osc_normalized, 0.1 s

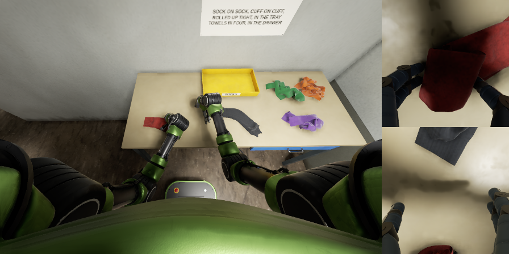R 604 -73 877, 0 0 -100, -86 -51 0, 126, tips 0 -75 145, 12 74 147, -12 74 147. L 516 127 846, 12 11 -99, 74 65 17, 71, tips 0 45 146, 12 -41 147, -12 -43 147. Base. Head 0 63. Camera 97 0 1674, 45 0 -89, 0 -100 0

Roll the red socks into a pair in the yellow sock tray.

[0.000, 0.000, 0.000, 0.000, 0.000, 0.000, -1.00, 0.000, 0.000, 0.000, 0.000, 0.000, 0.000, 0.000, 0.000, 0.000, 0.000, 0.000, 0.000, 0.000, 0.000, 0.000, 0.00, 0.000, -0.007, 0.000, 0.000, 0.009, 0.000, 0.000, 0.010, 0.000, 0.000, 0.000, 0.000, 0.000, 0.000]
